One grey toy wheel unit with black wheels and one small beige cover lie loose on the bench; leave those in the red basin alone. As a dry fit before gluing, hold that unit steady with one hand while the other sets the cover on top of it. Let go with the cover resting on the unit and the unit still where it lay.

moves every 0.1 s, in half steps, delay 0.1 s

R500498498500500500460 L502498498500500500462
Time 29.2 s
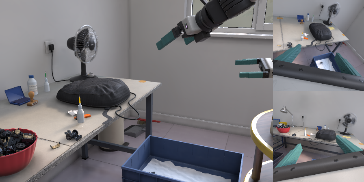C517 R612568563402507517514471595110e691479533 L524530479454550573582493557110e621455386

R491502493500500500460 L492502501
R474508487498500500460 L480506502498498500500
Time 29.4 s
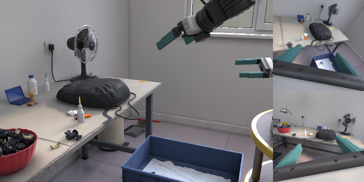C517 R612569563402507517514471595110e691479533 L523530479454550573582493557109e620455386

R449516477 L461516508496496498500
R426522466496498500460 L441526514494494497500
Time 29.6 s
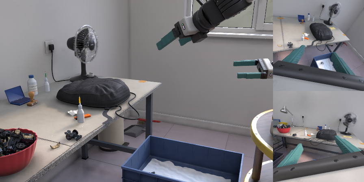C517 R606570561402507517514472595083e688480535 L519532480453551572581493558072e615453388

R409528457494498499475 L431534515494492497500
R407530455492498499500 L429538515494490497500
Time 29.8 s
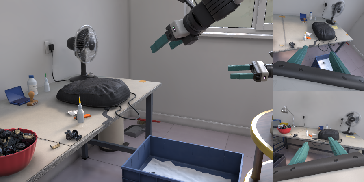C517 R596574556402508516513474596058e682483537 L511535482452554569580493560072e605452392

R407528453492498499500 L431540513492490497500
R409528453492498501500 L433542513490490497500
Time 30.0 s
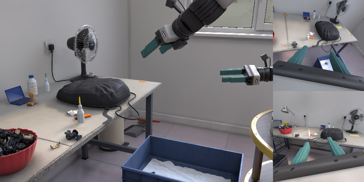C517 R586577552401508515512477597058e676486539 L503540484451557566577494563072e597449400

R409530453492498501500 L435544513489488495500
R409530453492498499500 L437544515491488495500
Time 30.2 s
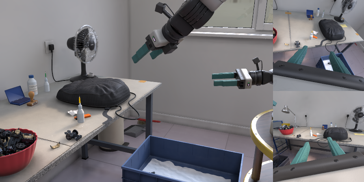C517 R575580547401508514512480597058e668491541 L496545486449560561574495567072e591447414

R409528453490498499500 L437546513491488495500
R411528453490498499500 L437548513489488495500
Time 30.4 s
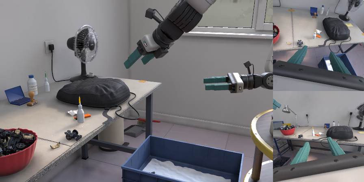C517 R565584542401509512511484598058e660495542 L489551487448564557571496570072e586447430

R411530453490498499500 L437550513489488493500
R409528453490498499500 L439550512489488493500
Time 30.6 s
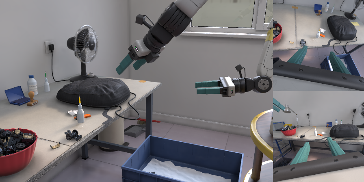C517 R555587537401510511510487599058e653499541 L481557489447567552568497573072e580450445

R409528453490498499500 L441550512489486493500
R411528453490496499500 L443552512491486493500
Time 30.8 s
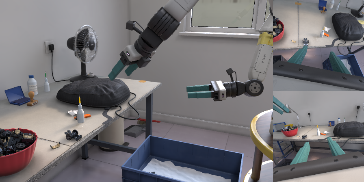C517 R544591532401511510509491599058e645504540 L474562490447571546564498576072e575454456

R411528453490496499500 L443554514491488493500e453554589
R411528453490498499500 L443552512491488493500
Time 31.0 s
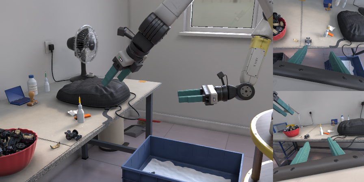C517 R534594527401511508507495600058e638508539 L468569492447574541561499579072e570460466

R411528453492498499500 L445552514493488495500
R409528455494498499500 L445552512496486498500
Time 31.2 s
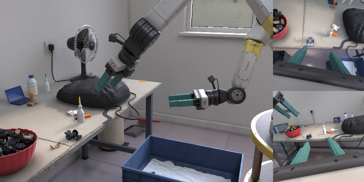C517 R523597522401512507507499600058e630513536 L461575494448577537557499582072e565466473

R409528457498498498500 L445554514498486502500
R409528457500498500500 L445554514500488502500
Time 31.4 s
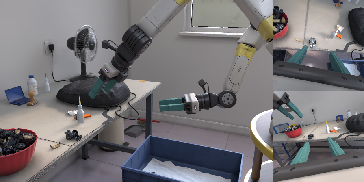C517 R513601517401512506506500600058e623518533 L455581495446577533553500585072e560472478

R409528457500498500500 L445554514502490502500
R409528459500498500500 L447554514500490502500
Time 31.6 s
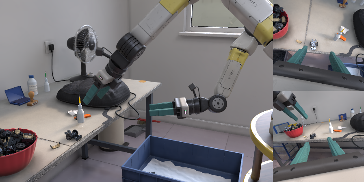C517 R502604512401512505505500600058e616523528 L448588497444577532549500587072e555479482

R407526459500496500500 L449556513500490500500e459572534
R408528463 L449558513500490500500
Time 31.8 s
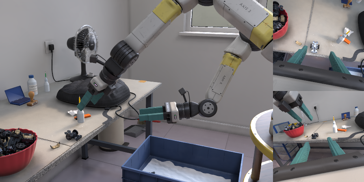C517 R492607508401512503503500600058e610529523 L442594499443577529546500589072e550487485

R406528466 L451560513500490502500
R404526468502498500500 L453560513500490502500
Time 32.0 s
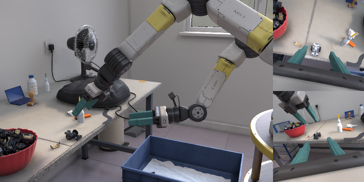C517 R481611504401512503503500600058e604536517 L437601500442577527542500591072e546495487

R411524475 L461558510500492502500
R420522484 L469552509
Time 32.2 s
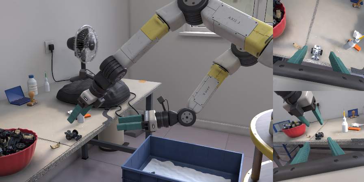C517 R470614501401512502502500600058e599543510 L432608502441577525540500592072e542502488

R441516490500500500500 L479540506500498502500
R463508496 L488526505
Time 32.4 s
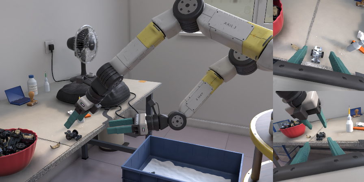C517 R463616500401512502502500600058e597550505 L429614503441577525539500592072e539507489

R482502502 L496512502
hold
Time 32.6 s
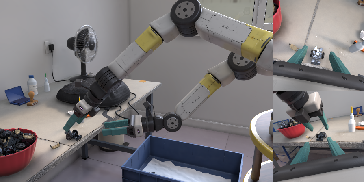C517 R460617500401512502502500600058e596552503 L428615503441577525539500592072e539509489

hold
hold
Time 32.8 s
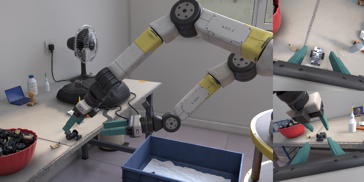C517 R460617500401512502502500600058e596552503 L428615503441577525539500592072e538509489

hold
L504498498
hold
R504494498
R506494497
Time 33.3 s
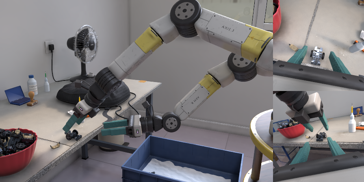C517 R460617500401512502502500600058e596552503 L428615503441577525539500592072e538509489

hold
hold
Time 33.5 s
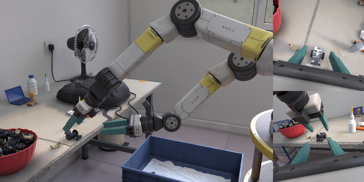C517 R460617500401512502502500600058e596551503 L428615503441577525539500592072e538509489

hold
L498504500
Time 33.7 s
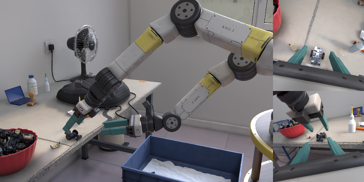C517 R460617500401512502502500600058e596551503 L428615503441577525539500592072e538509489

L494514503e492528505
L494526503
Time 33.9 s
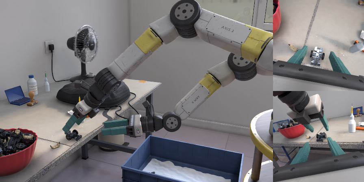C517 R460617500401512502502500600058e596551503 L427617503441577525539500592072e538511489

L498532502
L500532500
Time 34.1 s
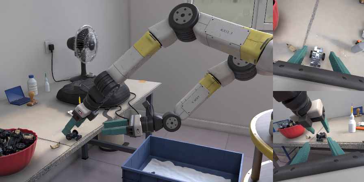C517 R460617500401512502502500600058e596551503 L427621504441577525539500592072e537514490

L502526500
L504516500
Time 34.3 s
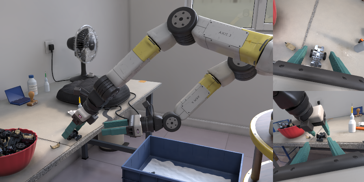C517 R460617500401512502502500600058e596551503 L426624504441577525539500592072e536517490

L504508500
hold
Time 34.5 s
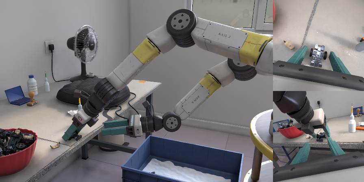C517 R460617500401512502502500600058e596551503 L426626504441577525539500592072e536518490

hold
hold
L502498500500500500474
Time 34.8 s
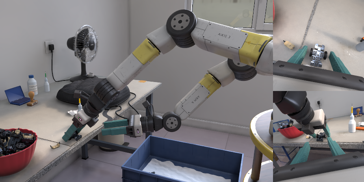C517 R460617500401512502502500600058e596551503 L426626504441577525539500592072e536518490

hold
hold
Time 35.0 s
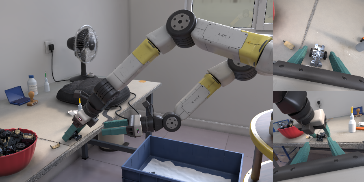C517 R460617500401512502502500600058e596551503 L426626504441577525539500592069e536518490

hold
hold
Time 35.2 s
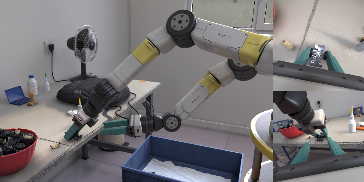C517 R460617500401512502502500600058e596551503 L426626504441577525539500592050e536518490

hold
L504496498502500500496
hold
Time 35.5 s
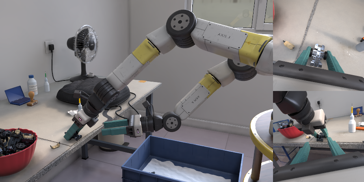C517 R460617500401512502502500600058e596551503 L426626504441577525539500592050e536518490

L504498498500500500500
hold
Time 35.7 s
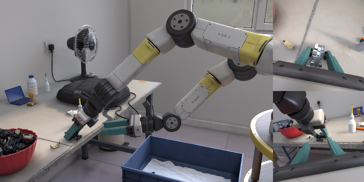C517 R460617500401512502502500600058e596551503 L426626504441577525539500592050e536518489

hold
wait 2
L506494497
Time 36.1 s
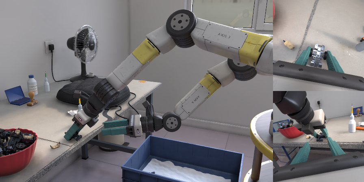C517 R460617500401512502502500600058e596551503 L426626504441577525539500592050e536518490

hold
hold
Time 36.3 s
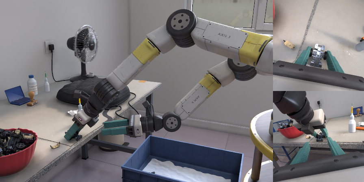C517 R460617500401512502502500600058e596551503 L427625504441577525539500592050e536517490

hold
L504488498
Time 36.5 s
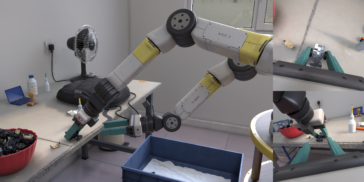C517 R460617500401512502502500600058e596551503 L427626504441577525539500592050e536517490

L508474497500496500500
L521462494500486500500
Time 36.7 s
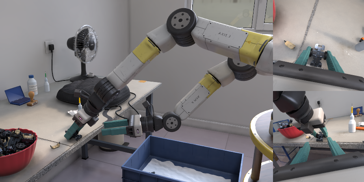C517 R460617500401512502502500600058e596551503 L427623504441577524538500593050e537515490

L537458492500474500500
L547464489498466500500e546460531
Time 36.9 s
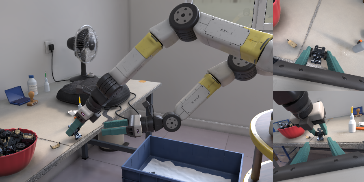C517 R460617500401512502502500600058e596551503 L431619503439577519529499596050e541510492

L555476486498464500500e546468531
L557488486498466502500e539474524
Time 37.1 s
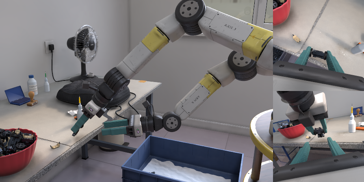C517 R460617500401512502502500600058e596552503 L436616502437577510516500599050e546506496

L555496486500472500500e532480519
L543502491500484500500e524492518
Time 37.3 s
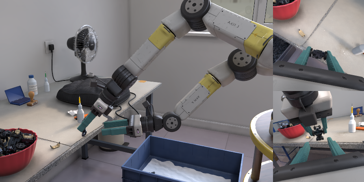C517 R460617500401512502502500600058e596552503 L442615501436577503505500600050e551503499

L528500495500492500500e513500513
Le504502504
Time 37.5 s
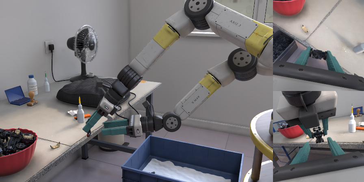C517 R460617500401512502502500600058e596552503 L445616500436576501501500600050e553503501

hold
hold
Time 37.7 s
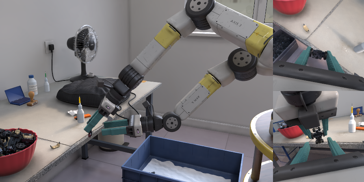C517 R460617500401512502502500600058e596552503 L445616500436577501501500600050e554503501

L504498500
hold
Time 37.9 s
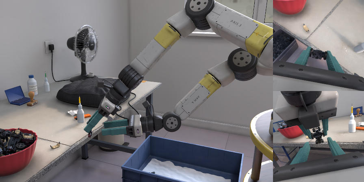C517 R460617500401512502502500600058e596552503 L445616500436577501501500600050e554503501

hold
R502496498494500501478 L500500498500504500500
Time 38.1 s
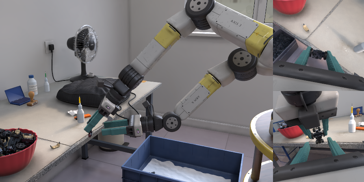C517 R460617500401512502502500600058e596552503 L445616500436577501501500600050e554503501

R504496498486500501500 L494502501500508500500
R506498499476500503500 L486504499500516500500
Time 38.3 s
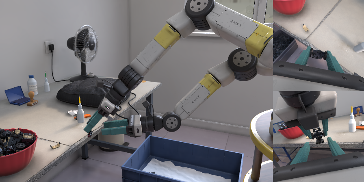C517 R460616500401512501502505600058e596552504 L444616500436577503504500600050e553504501

R506496499468502503500 L480504498500522502500
R506494499466502504500 L477506496500526502500
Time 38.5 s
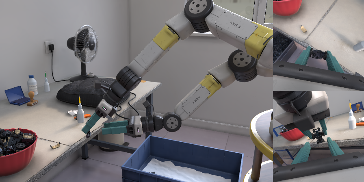C517 R461616500401511501502517599036e597554506 L442617500436577508512500599050e552508502

R506496497464502502500 L479506496500528500500
R506498497464502502500 L479506496500528500500
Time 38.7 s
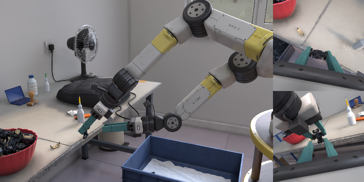C517 R461616500401511500503530595036e598555507 L439618500437577514523500597050e550511502

R506496497464502504500 L478506498500528500500
R506496499464502504500 L478506504500522500500
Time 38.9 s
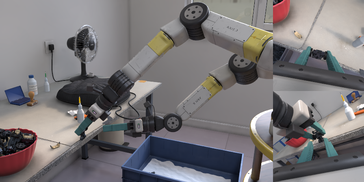C517 R461616499400509499504543590036e600557509 L436619500439577521533501594050e547513500

R506496499464502504500 L479502508500514502500
R506496497466502504500 L479502510
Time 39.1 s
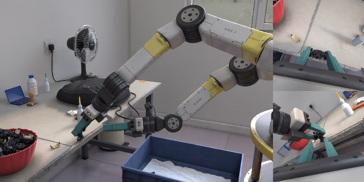C517 R462616500400508499504555583036e601559510 L434620501440577524538501592050e544515498

R506496499466502504500 L477502508500502500500
R506496497464502504500 L477502508
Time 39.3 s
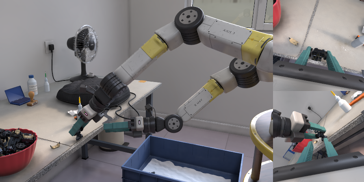C517 R462616500400507499504566575036e602561511 L431620502441577525539501592050e542516497

R506496497464502504500 L477502508
R504496500464502504500 L479502508
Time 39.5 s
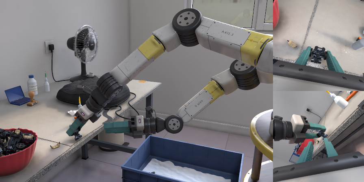C517 R462616499400505499504576565036e603563512 L428621503441577524539501592050e541518495

R506498499464502502500 L479504510
R506496497464502504500 L481508508
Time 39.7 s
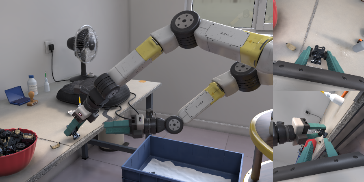C517 R463616499400505499504584554036e604565513 L425622504441577524539501592050e539520494

R506494499464502504500 L483512508
R506496499466500504500 L488514505
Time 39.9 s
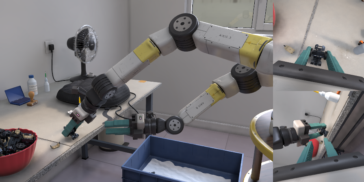C517 R463616500400503500503591542036e605567513 L423623505441577524539501592050e538523494

R506496497466502504500 L494514501
R506496497464502504500 L498510500
